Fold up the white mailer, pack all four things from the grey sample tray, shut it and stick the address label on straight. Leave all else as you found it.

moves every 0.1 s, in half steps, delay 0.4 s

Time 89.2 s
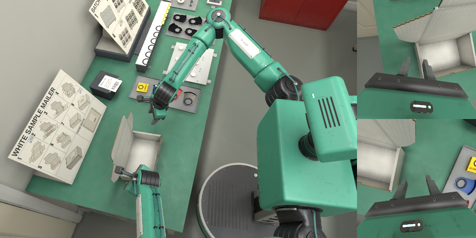C561 R473761396468595497471494595051e548682466 L456755319461588528554497584036e498668222

R535500558507464489504 L511482478504538502500
R535500558509462489500 L512484480502538504500
R535500556509462489504 L514484480502540504500
R535500556509464489500 L513484478502540502500
R537500558509464489505 L511484476504540502503e515522472
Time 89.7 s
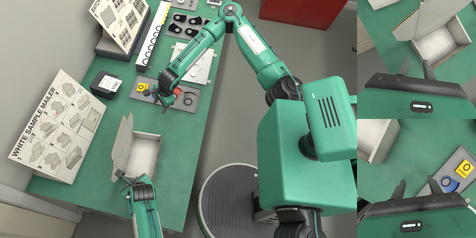C561 R483762412481598494438493578065e563681474 L458750314473586543581497558036e505668209

R535500558507464489500 L513482478504538502500e511524478
R536502560507464489503 L514482480504538503500e510528481
R534516568507466491500 L513484478502540504500
R533528573507470491500 L513484478502540502500
R524540564505482493500e519510506 L513484476502538502500
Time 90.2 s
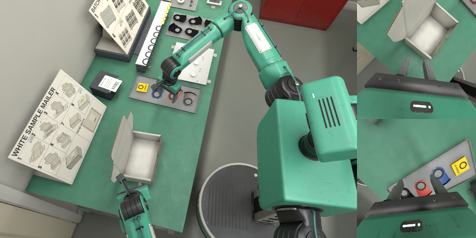C561 R491762425491600496417495556073e571682477 L460747309486585551595497530039e508673201

R511538543e508504503 L512484480504534502500
R505524522502498500500 L508490485502522502500
R503508506
hold
hold
